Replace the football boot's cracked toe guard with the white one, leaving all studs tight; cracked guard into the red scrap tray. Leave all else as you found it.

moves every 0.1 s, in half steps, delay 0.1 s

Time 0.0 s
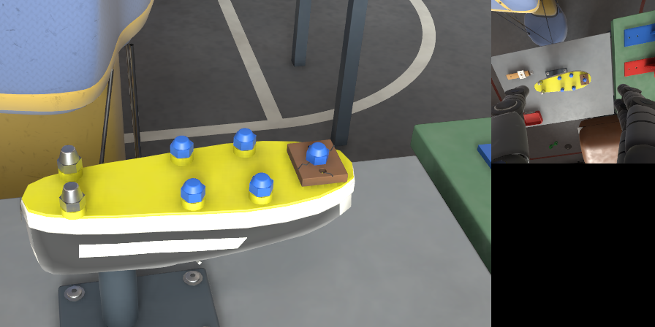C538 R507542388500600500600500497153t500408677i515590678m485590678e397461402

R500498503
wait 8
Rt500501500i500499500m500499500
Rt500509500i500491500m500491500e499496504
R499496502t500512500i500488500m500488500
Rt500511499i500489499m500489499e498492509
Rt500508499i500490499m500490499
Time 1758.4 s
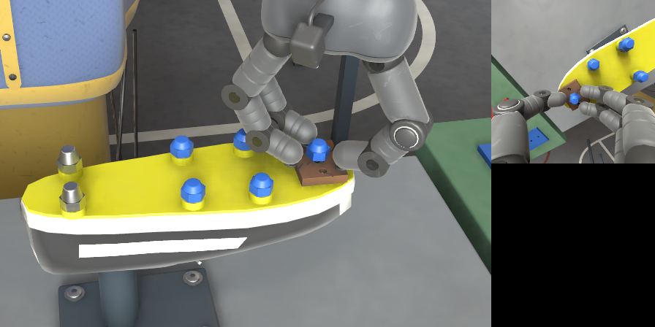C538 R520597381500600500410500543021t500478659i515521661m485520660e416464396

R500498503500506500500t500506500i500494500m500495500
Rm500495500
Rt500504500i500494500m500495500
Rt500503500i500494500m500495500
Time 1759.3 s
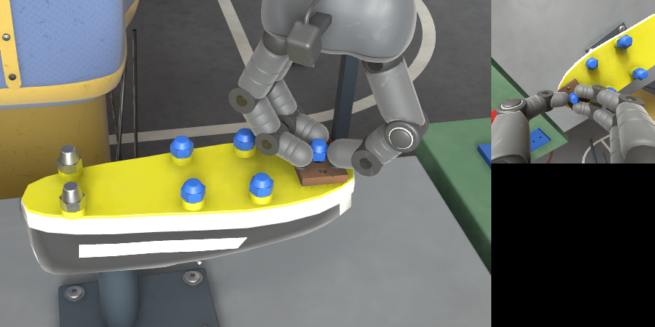C538 R520597381500600500411500546006t500482659i515511660m485510661e416464396

R502500501500494500500t500506497i500495497m500498497
Rt500503499i500497499m500498499
R500498503500498500500t500499500i500499500m500499500
Rt500497501i500501501m500501501
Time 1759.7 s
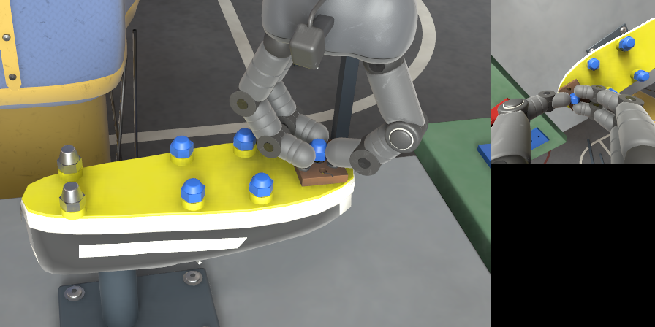C538 R521597381500600500410500543005t500484658i515511660m485511660e417464396

Rt500496501i500503500m500502501
Rt500496500i500504500m500504500
Rt500495500i500505500m500505500
Ri500509500m500510500
Rt500498500i500509500m500508500
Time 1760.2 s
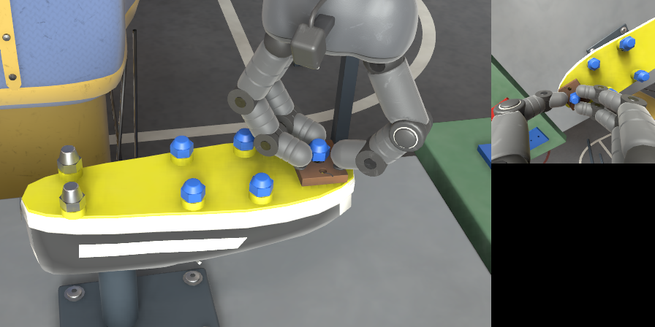C538 R521597381500600500410500543014t500478658i515515660m485515660e417464396

Ri500506500m500504500
Ri500501500
Rt500501500
hold
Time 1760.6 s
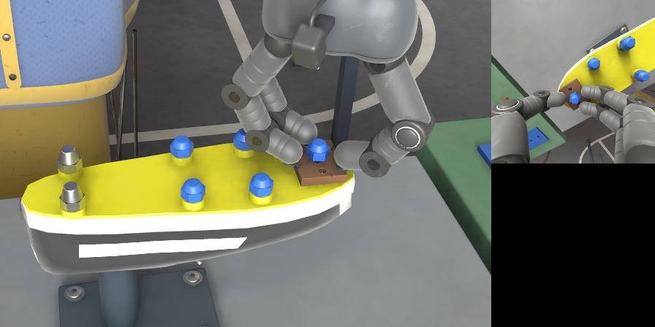C538 R521597381500600500410500543022t500477658i515522660m485521660e417464396

R499496502500502500500i500499500
R500496500500506500500t500504500i500496500m500495500
Rt500504500i500495500
R499498502t500504501i500495500m500495500
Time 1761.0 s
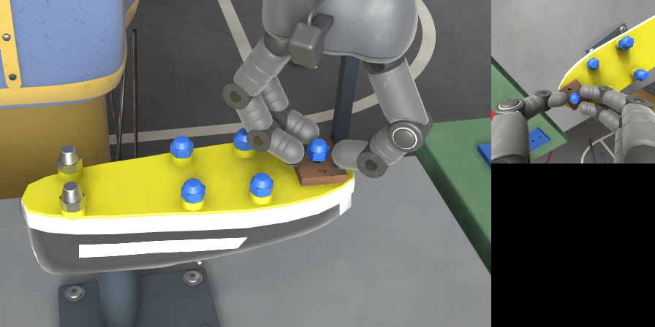C538 R521597381500600500411500545017t500480658i515519660m485519660e416464396

R499498502498502499500t500503501i500495500m500495500
Rt500503500i500495500m500495500
Rt500504500i500495500m500495500
Rt500504500i500495500m500494500
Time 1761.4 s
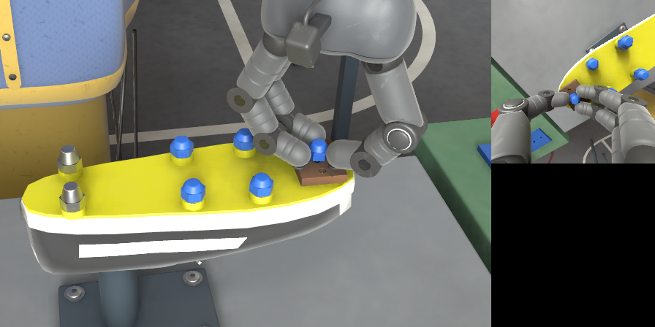C538 R521597380501600500411501546007t500484659i515513660m485513661e416464395

Rt500499499i500495500m500494499
R500498503499498502500t500501498i500499499m500498498
R500498503500496500500t500503497i500499498m500497497
R502498501500494500500t500506497i500498498m500497497
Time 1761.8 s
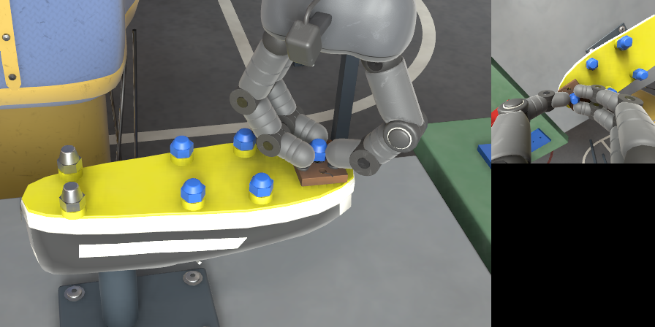C538 R521597381500600500411500545005t500484658i515511660m485512661e416464396

Rt500504498m500497498
R499498502500498500500t500501500i500499500m500499500
R499498502500498500500t500498501i500501501m500501501
Rt500496500i500502500m500502500
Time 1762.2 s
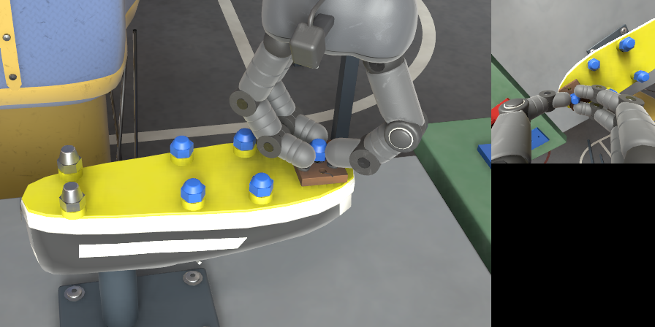C538 R521597381500600500410500543004t500485658i515511660m485512661e416464396

Rt500495500i500504500m500504500
Rt500495500i500505500m500505500
Rt500496500i500509500m500509500
Ri500507500m500508499
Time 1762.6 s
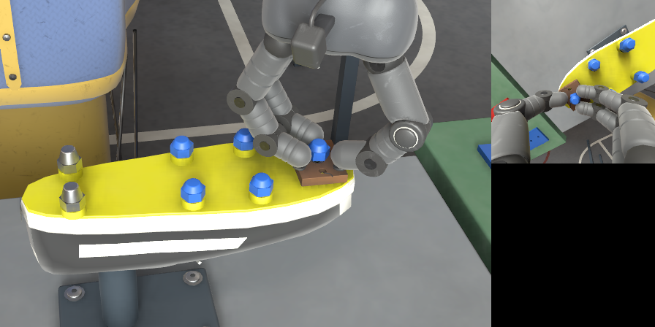C538 R521597380500600500409500542016t500479659i515517660m485517661e416464396

Ri500504500
Rm500501500
Rm500499500
Rm500498500
R499496504500504500500
R499496504500508500500t500504500i500495500m500496500
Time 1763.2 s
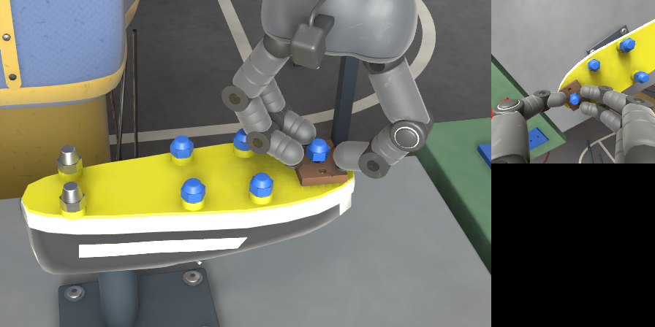C538 R521597380500600500410500543021t500478659i515521660m485521660e416464396

R500498503500508500500t500505500m500495500
Ri500495500m500495500
Rt500503500i500495500m500495500
Rt500503500i500495500m500495500
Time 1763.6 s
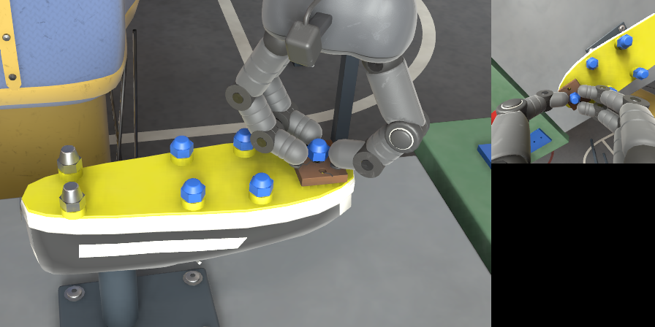C538 R521597381500600500411500546012t500482658i515516660m485517660e416464395

Rt500503500i500495500m500495500
Rt500504500i500494500m500495500
Rt500499500i500497500m500499500
R500498503500498500500t500501498i500498498m500499499
R500498503500496500500t500503497i500498497m500498498
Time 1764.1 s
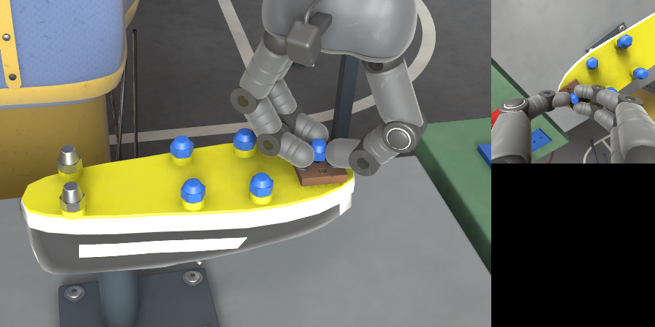C538 R521597381500600500411500546005t500484659i515511661m485512661e416464396

R500498503500494500500t500505497i500497497m500497498
R500498503500494500500t500503499i500498499m500498499
Rt500501500i500499500m500499500
Rt500498501i500501501m500501501
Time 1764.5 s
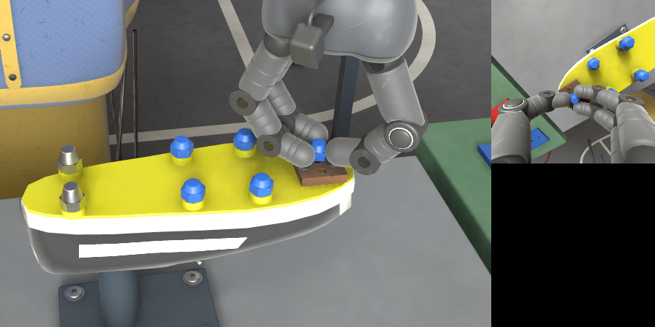C538 R521597381500600500410500543004t500485658i515511660m485511660e416464396

Rt500497500i500502500m500503500
Rt500496500i500504500m500504500
Rt500495500i500505500m500505500
Rt500496500i500510500m500507500
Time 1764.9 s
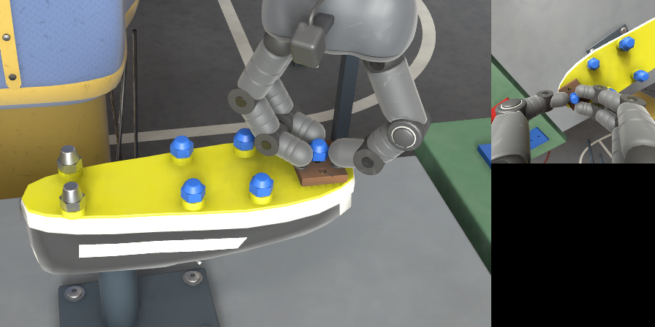C538 R521597381500600500410500543012t500480658i515515661m485515660e416464396

Ri500507500
Ri500504500
hold
hold
R499498502500502500500
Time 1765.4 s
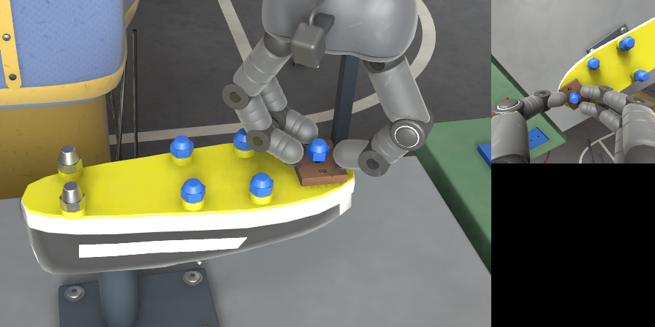C538 R521597381500600500410500543021t500478658i515521661m485521660e416464396

R499498502500504500500t500505500i500495499m500496500
R499498502500504500500t500506500i500494499m500495500
Rm500495500
R499498502500502500500t500504500i500495500m500495500
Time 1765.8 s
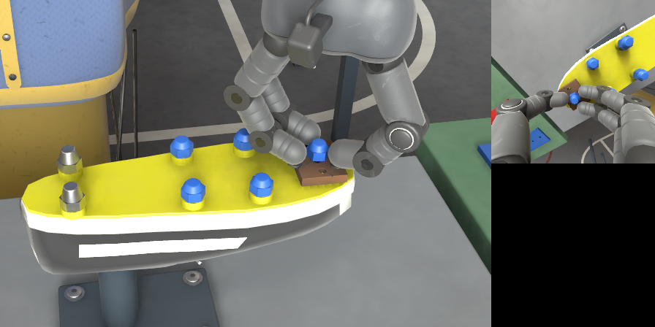C538 R520597381500600500411500545011t500483658i515516660m485516660e416464395

Rt500499500i500495500m500495500
Rt500498500i500495500m500495500
Ri500495500m500495500
Ri500495500m500495500
R502496501500498500500t500501500i500500499m500499499
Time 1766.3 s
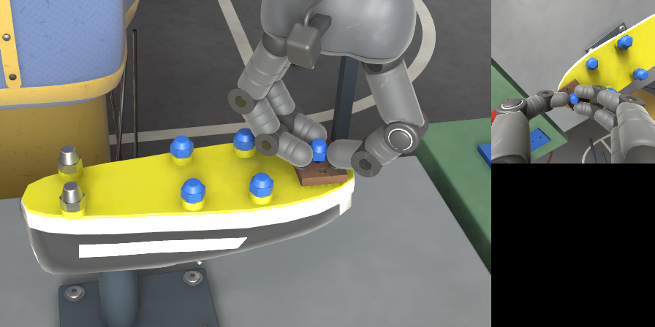C538 R520597381500600500411500546007t500482659i515510660m485511661e416464395

R502498501500496500500t500504499i500500499m500498498
R502498501498496499500t500505498i500498498m500497497
R502498501497496500500e505496509
Rt500501498i500500499m500500498e507496508
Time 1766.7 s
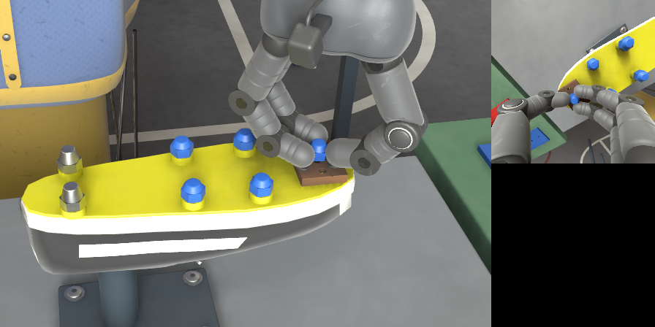C538 R520597381501600500410501543004t500484658i515510660m485511660e416464395

Rt500497500i500506500m500505500
Rt500494500i500510500m500509500
Rt500494501i500509500m500509500
Ri500506501
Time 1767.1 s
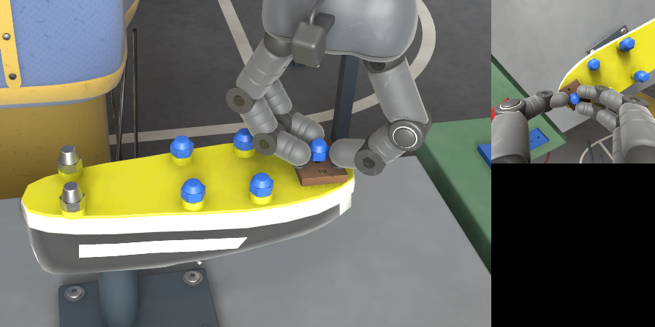C538 R521597380500600499410500543014t500480658i515517659m485517660e417463397

hold
hold
Rm500500501
Rm500499500
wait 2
R499498502500502500500
R499498502500506500500t500504500i500496500m500496500
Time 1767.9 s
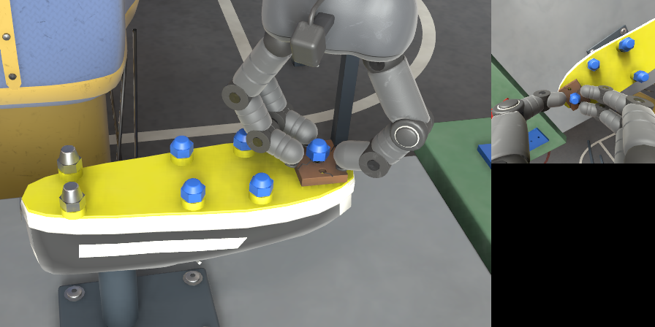C538 R521597381500600499410500543021t500477658i515521660m485520660e417463397

Rt500505500i500495500m500495500
R500498503500502500500i500495500
Rt500504500i500495500m500495500
Rt500503500i500495500m500495500
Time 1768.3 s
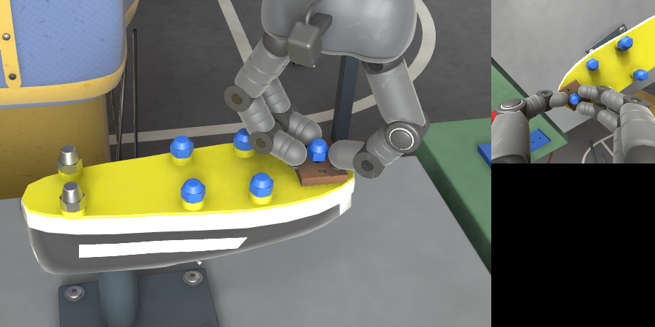C538 R520597380500600499411500545012t500482658i515517660m485516660e417463396

Rt500503500i500495500m500495500
Rt500499500i500495500m500495500
Ri500494500m500495500
Rt500500499i500499499m500498499
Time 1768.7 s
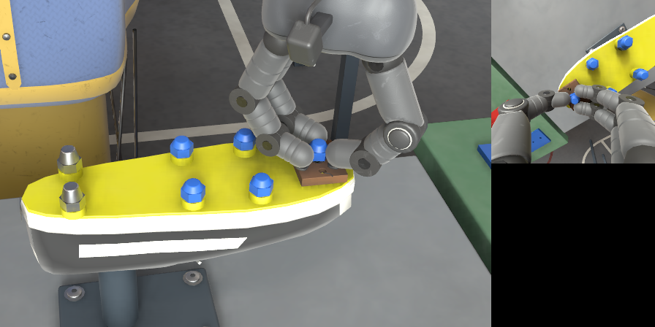C538 R520597381500600499411500545006t500483659i515510661m485511661e417463396

R500498503500496500500t500503499i500499499
R502498501t500505498i500498498m500498498
R502498501500496500500t500504498
Rt500500499i500499500m500499500
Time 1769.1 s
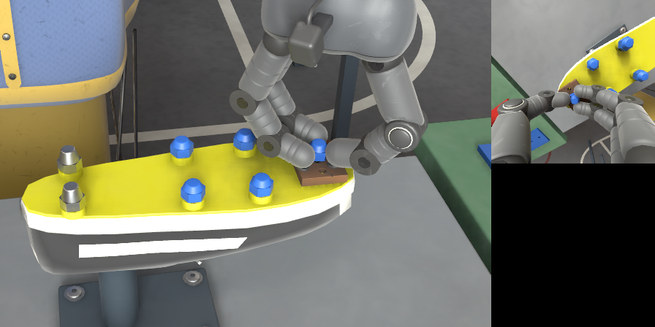C538 R521597381500600499410500544004t500484658i515510660m485511660e417463396

R499498502500498500500t500497500i500501500m500501500
Rt500496500i500502500m500502500
Rt500495500i500504500m500504500
Rt500495500i500505500m500505500
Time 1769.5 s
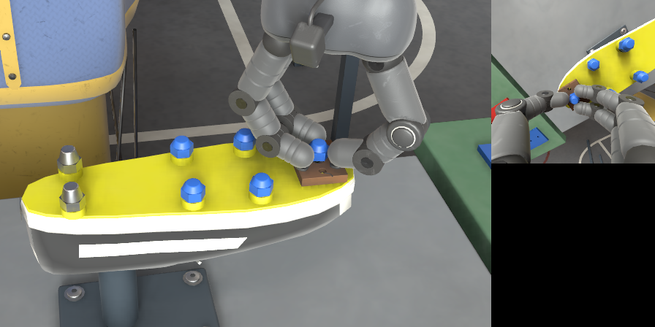C538 R521597381500600500409500542010t500481658i515512661m485513660e417463396

Ri500510500m500509500
Rt500499501i500507500m500508500
Rm500504500
hold
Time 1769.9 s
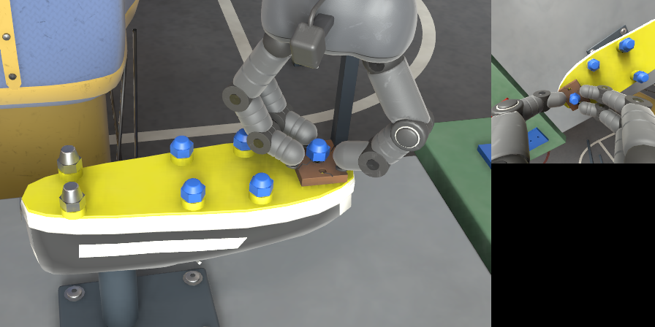C538 R520597381500600500409500542021t500478659i515521661m485521660e417463396

Rm500499500
hold
R500498503500504500500
R500498503500506500500t500505500i500495500m500496500
R500498503500506500500i500494500m500495500
Rt500505500m500495500
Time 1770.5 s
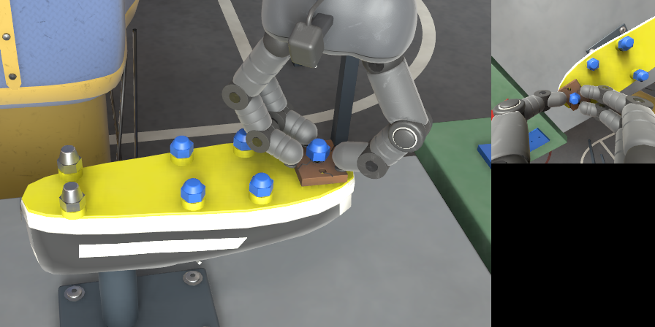C538 R521597381500600500411500545016t500480659i515519661m485519660e417464396

Rt500504499i500494499m500495499
Ri500494500m500495500
Rt500499500i500494500m500495500
Rt500498500i500499500m500495500
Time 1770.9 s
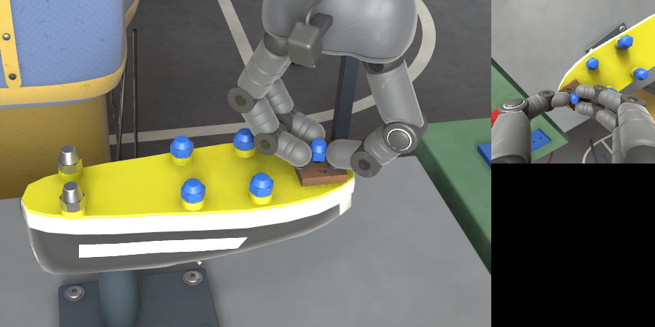C538 R521597381500600500411500546007t500484659i515513660m485514660e417464396

Rm500495500
R500498503500498500500t500501499i500498499m500499499
R502498501500496500500t500504498i500496498m500499498
R502498501500496500500t500505498m500498498
